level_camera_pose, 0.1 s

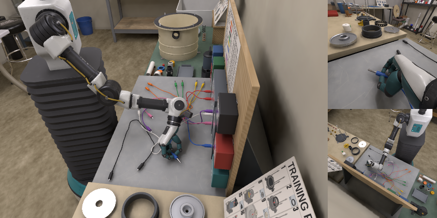R 5 781 609, 29 84 -45, -84 0 -54, 1, tips 17 34 106, 18 56 109, 6 44 64, -10 41 57, -21 41 51. Base. Camera 1583, -3 64 77, 100 5 0
R501695402529584455416500446001t500500500i500500500m500500500r500500500l500500500 B500500500

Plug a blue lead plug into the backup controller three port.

R502683405534584459420503440000t501510494i503485491m500501499r499501498l500501499
